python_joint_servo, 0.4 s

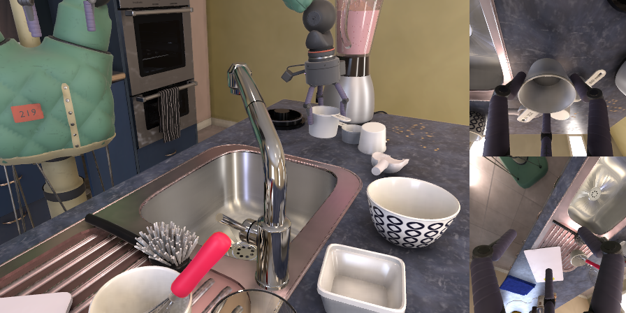R joints -29 24 22 84 -20 61 40, 494 32 1224, 0 0 -100, 0 100 0, 102. L joints 42 41 19 60 -22 40 30, 520 621 986, 10 9 -99, -85 52 -4, 80. Torso joints 402. Camera 1181 -20 1277, -80 45 -41, 50 87 -1
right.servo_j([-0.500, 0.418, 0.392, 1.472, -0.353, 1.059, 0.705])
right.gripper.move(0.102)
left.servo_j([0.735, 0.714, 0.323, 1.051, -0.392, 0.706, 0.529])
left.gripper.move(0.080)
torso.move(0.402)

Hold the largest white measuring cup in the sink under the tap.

left.servo_j([0.648, 0.634, 0.393, 1.174, -0.439, 0.628, 0.456])
left.gripper.move(0.072)
